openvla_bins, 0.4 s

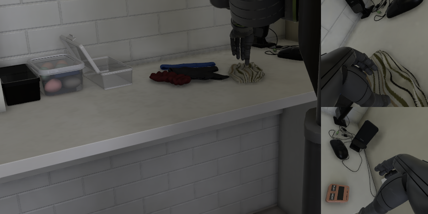R 486 -317 1189, 6 94 33, 33 -33 88, 81, tips 13 -10 103, 18 89 104, 3 90 105, -11 90 102, -24 88 86. L 254 -142 1348, 6 94 33, -13 33 -94, 49, tips 13 -10 105, 18 -71 106, 3 -71 105, -10 -71 102, -23 -72 92. Camera 374, -6 -94 -33

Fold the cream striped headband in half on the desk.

128 128 128 128 128 128 255 128 128 128 128 128 128 128 128 128 128 128 128 128 128 128 129 145 133 128 128 128 159 128 134 128 128 127 128 128 127 128 128 128 128 128 128 128
